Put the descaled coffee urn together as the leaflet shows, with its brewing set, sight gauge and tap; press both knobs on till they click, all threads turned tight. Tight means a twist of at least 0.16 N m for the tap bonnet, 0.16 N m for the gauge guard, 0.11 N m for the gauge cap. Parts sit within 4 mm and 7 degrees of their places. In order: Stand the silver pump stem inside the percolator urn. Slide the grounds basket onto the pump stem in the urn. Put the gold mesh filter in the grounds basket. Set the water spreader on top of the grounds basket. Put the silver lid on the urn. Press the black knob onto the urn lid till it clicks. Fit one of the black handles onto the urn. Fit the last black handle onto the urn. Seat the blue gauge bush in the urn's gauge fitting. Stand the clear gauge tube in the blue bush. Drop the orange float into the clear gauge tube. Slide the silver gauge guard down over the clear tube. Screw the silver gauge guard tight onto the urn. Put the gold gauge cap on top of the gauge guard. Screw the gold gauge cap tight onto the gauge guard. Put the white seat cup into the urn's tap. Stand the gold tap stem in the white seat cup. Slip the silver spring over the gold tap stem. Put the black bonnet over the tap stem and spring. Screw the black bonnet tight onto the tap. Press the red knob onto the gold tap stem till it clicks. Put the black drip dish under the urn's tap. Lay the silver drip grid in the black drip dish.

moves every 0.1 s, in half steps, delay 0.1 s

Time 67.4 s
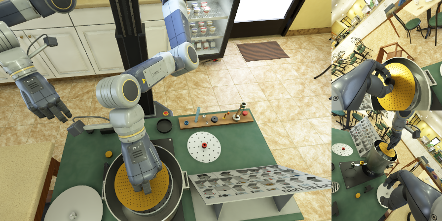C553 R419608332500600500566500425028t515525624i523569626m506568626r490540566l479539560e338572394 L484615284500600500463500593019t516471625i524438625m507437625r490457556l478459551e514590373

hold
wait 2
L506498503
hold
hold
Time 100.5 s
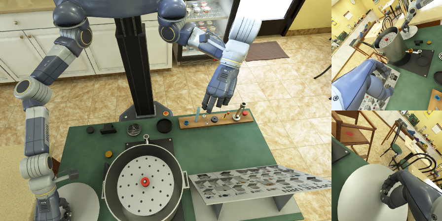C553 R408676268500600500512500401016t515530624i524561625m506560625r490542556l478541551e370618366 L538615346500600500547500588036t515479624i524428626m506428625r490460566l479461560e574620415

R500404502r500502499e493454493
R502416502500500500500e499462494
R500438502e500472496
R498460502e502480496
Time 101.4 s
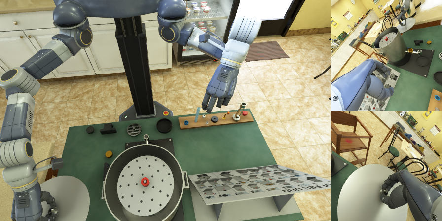C553 R408656268500600500512500401016t515530624i524561625m506560625r490543556l478542551e368608365 L538615346500600500547500588036t515479624i524428626m506428625r490460566l479461560e574620415

R500490502e506492497 L500492502e500492498
R500476502e506480497 L500478502e500478498
R500462504e506468497 L498464502e498466498
R500452504e504458498 L498454504e498456496
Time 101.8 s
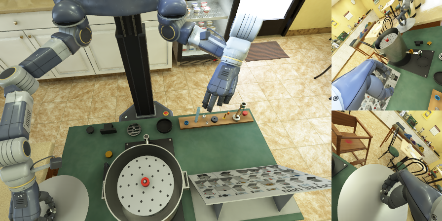C553 R408652268500600500512500401016t515530624i524561625m506560625r490543556l478542551e368604365 L538610345500600500547500588036t515479624i524428626m506428625r490460566l479461560e574615415

R500444504e504452496 L500446504e501450494
R500452502e504458496 L500452502e501456494
R500462502e506466497 L500462502e498464496
R500462502e506466499 L500464502e498464498
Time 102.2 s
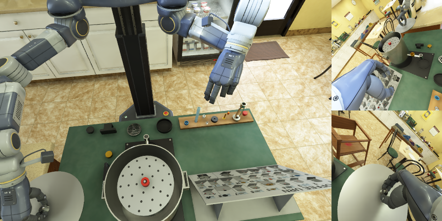C553 R408643268500600500512500401016t515530624i524561625m506560625r490543556l478542551e368597365 L538601346500600500547500588036t515479624i524428626m506428625r490460566l479461560e575607414

R500456504e504460498 L500458502e498460498
R500452504e504456498 L500456504e500456498
R498458504e504460496 L498460504e500462498
R498464502e506466497 L498464504e498466498
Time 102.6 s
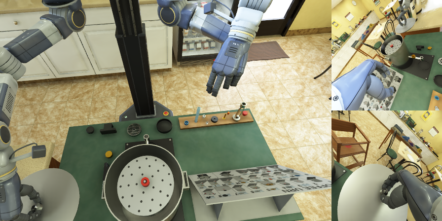C553 R408634268500600500512500401016t515530624i524561625m506560625r490543556l478542551e368588365 L538593346500600500547500588036t515479624i524428626m506428625r490460566l479461560e575599414

R500460502e506462497 L500460502e498462498
R500456502e506458497 L500458502e498458498
R500462504e504460498 L500466504e498464502
R500476504m500492497e504472498 L500478504e500476502
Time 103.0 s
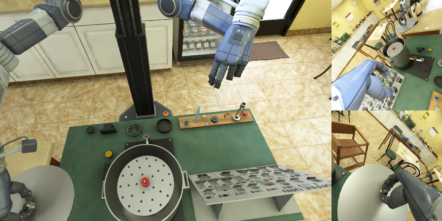C553 R408626268500600500512500401016t515530624i524561625m506560625r490543556l478542551e368579365 L538584345500600500547500588036t515479624i524428626m506428625r490460566l479461560e574590414

Re506492497
hold
hold
hold
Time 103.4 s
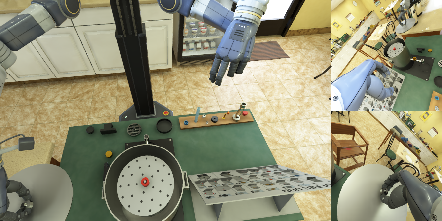C553 R408624268500600500512500401016t515530624i524561625m507560625r490543556l478542551e368576365 L538583345500600500547500588036t515479624i524428626m506428625r490460566l479461560e574587415

hold
R500488504
R502482504
R510476505
